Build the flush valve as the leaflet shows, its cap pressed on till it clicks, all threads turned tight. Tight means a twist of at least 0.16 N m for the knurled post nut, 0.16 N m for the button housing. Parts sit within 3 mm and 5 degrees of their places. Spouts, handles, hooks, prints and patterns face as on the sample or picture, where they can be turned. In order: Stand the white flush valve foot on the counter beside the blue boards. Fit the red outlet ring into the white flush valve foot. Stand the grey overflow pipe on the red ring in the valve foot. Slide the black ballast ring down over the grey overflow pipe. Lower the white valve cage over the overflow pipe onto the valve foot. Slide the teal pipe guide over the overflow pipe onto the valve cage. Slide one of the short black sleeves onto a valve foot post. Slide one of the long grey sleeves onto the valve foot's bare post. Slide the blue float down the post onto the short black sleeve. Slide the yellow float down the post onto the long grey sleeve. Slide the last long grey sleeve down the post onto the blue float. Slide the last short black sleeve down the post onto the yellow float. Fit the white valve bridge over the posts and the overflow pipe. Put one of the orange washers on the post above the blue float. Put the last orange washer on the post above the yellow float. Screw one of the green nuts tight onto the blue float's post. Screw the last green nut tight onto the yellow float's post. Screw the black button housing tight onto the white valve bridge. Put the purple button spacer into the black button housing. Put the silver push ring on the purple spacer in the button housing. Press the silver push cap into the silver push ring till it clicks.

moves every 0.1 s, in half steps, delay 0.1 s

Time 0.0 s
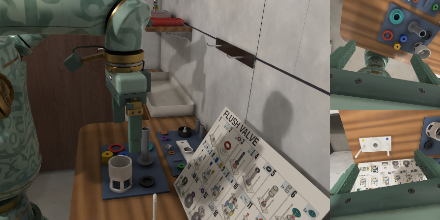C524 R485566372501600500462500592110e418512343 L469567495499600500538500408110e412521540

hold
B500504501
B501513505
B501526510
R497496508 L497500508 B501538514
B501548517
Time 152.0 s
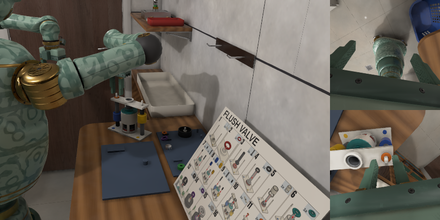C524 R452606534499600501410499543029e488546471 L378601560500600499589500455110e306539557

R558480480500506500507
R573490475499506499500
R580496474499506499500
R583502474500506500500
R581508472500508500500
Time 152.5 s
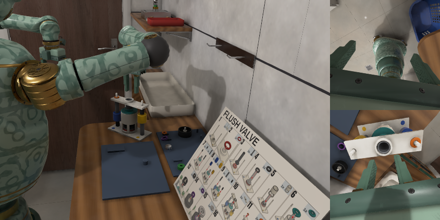C524 R470603528499600501412499547036e494545461 L378601560500600499589500455110e306539557

R583516471500508500500
R584524472499506499500
R581534472499506499500
R578546475501508499500
R567558478501506499500
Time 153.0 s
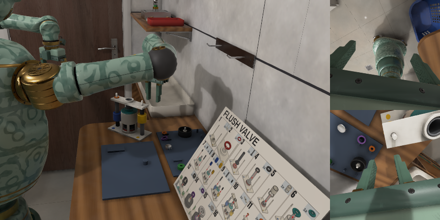C524 R495611520499600501416499554036e500553448 L378601560500600499589500455110e306539557

R550566483500504500500
R531572489e503524494
R517572495e501524501
R506566497501502499500
R501560499
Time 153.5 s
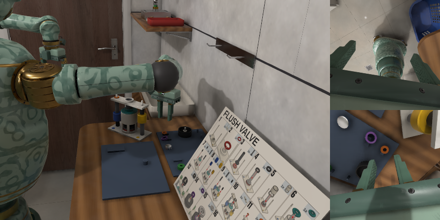C524 R503629517499600501417499556036e501559446 L378601560500600499589500455110e306539557

R500542500
R499524499
R499510499
hold
hold
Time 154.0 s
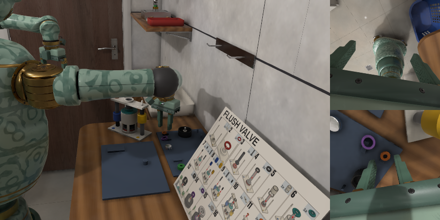C524 R504637517500600501417499556036e501564447 L378601560500600499589500455110e306539557

hold
R499504499 L506508497496494501500
R499512499 L514516492493488504500
R500522500 L533526485484474507500
R500528500 L553534477474460508500
R500522500 L567540472466450508500
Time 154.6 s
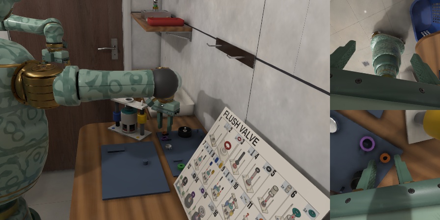C524 R503641517500600501417499556036e501566448 L383605558497599490595500469110e315544559

R500512500 L574542471463446505460
L576544469462442500460
R499500499499500499481 L579546469460442496460
L583546471461442491485
L586546474462442486500
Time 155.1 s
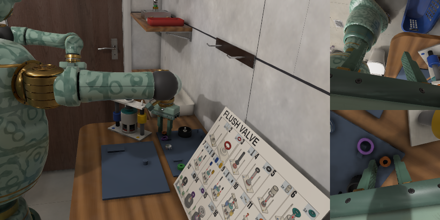C524 R503643517500600501417500556020e500567448 L404617550508589456598501520055e329562561

L586546474464442482500
R499498499501500501495 L587544475467442479500
L587540478468442475500
R499496499 L585536482471442472500
R499482499 L571532488478450474500
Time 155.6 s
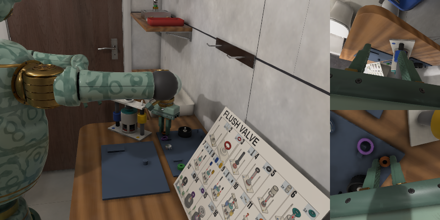C524 R503643517499600501417499556020e501567448 L425628544545570444577501563055e331582559

R500466500 L555526491484462477500
R500446500 L534518495490474484500
R499428499499498499500 L518510499496484490500
R493418498499496499500
R486412500500492500500
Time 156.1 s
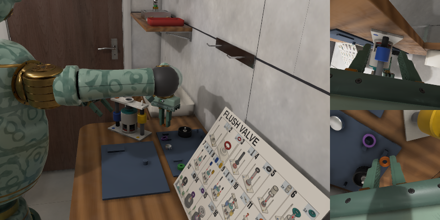C524 R503630517500600501417500555020e501560446 L439635542571553454554501584055e329597554

R473410498499484501500 L500498500
R460414496499474501500
R449424496500468500500
R444434496500464500500
R442456494499462501500
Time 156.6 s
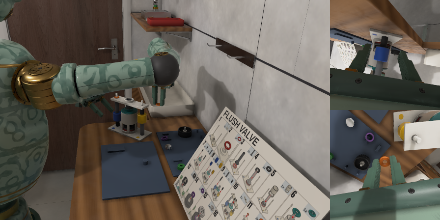C524 R495609517500600501408500540020e501553444 L439635542572553454554501584055e329597554

R442478494499464501500
R452496496499470501500e497490508
R463504499499478501500
R476506498500486500500
R487506498500492500500
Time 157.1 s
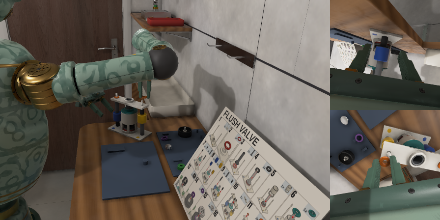C524 R482603516500600501401499511020e500550446 L439635542572553454554500584055e329597554

R496504498
hold
R499500499
hold
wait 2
R500502500
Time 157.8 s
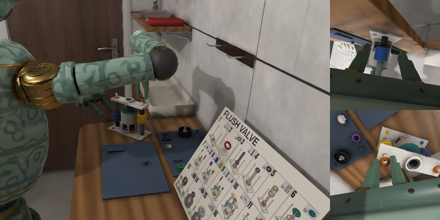C524 R480604516500600500400499507020e500550446 L439635542572553454554501584055e329597554

R500506500
R499508499
R499508499
R500510500
R500510500
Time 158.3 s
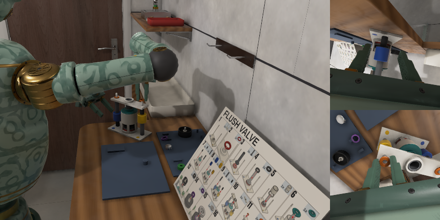C524 R480607516499600500400499507020e500551446 L439635542572553454554501584055e329597554

R499510499
R499510499
R499510499
R499508499
R499508499
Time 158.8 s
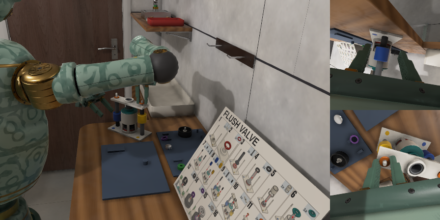C524 R480610516500600500400499507020e500552446 L439635542572553454554501584055e329597554

R500510500
R500508500
hold
hold
hold
R499500499500500500510
